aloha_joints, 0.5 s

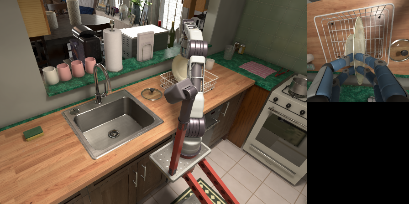R joints 40 30 61 -7 84 -126, 761 -437 307, -1 -15 -99, 6 99 -16, 0, tips 18 -12 144, 18 1 144, -18 3 145, -18 -10 144. Torso joints 403. Base. Camera -150 715 920, 59 -54 -60, -64 -77 7
[0.694, 0.520, 1.064, -0.125, 1.464, -2.200, 0.00, 0.018, -0.012, 0.144, 0.018, 0.001, 0.144, -0.018, 0.003, 0.145, -0.018, -0.010, 0.144, 0.403, 0.000, 0.000, 0.000]

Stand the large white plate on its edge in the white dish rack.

[0.709, 0.539, 1.129, -0.096, 1.407, -2.210, 0.00, 0.018, 0.005, 0.136, 0.018, -0.031, 0.118, -0.018, -0.035, 0.112, -0.018, 0.022, 0.125, 0.403, 0.000, 0.000, 0.000]
